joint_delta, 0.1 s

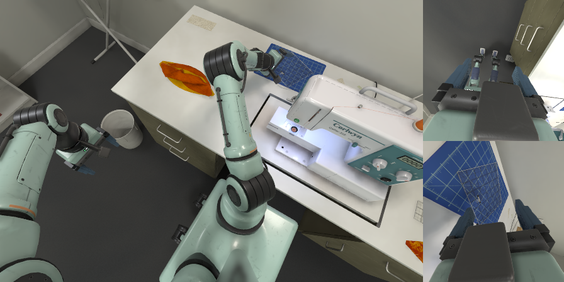R joints 27 39 -55 92 -74 17 41, 67 -775 85, -36 -76 -55, -23 -50 84, 94. L joints -35 29 -1 86 -22 71 41, 363 -22 215, 0 0 -100, 0 -100 0, 94. Torso joints 284. Camera -14 -48 781, 20 -32 -93, -85 -53 0

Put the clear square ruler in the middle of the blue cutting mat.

R473394560528563579371500
